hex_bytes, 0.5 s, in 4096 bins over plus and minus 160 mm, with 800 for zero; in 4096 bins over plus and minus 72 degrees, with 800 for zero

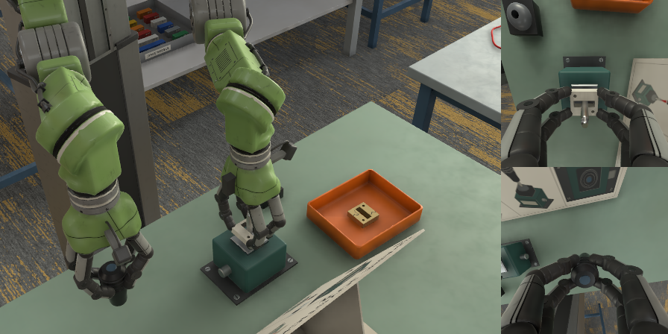R -187 667 537, 0 100 0, -85 0 -52, 12, tips 19 -14 145, 18 15 145, -18 14 145, -18 -13 145. L 2 730 691, 0 100 0, 63 0 -78, 36, tips 18 25 146, 18 -27 146, -18 -26 146, -18 26 146. Base. Camera 827, 0 65 76, 100 0 0

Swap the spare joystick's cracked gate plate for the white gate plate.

800800800800800800FFF80080080080080080080080080080080080080180285A800800800D54800800800800800800800800800800800800800800800
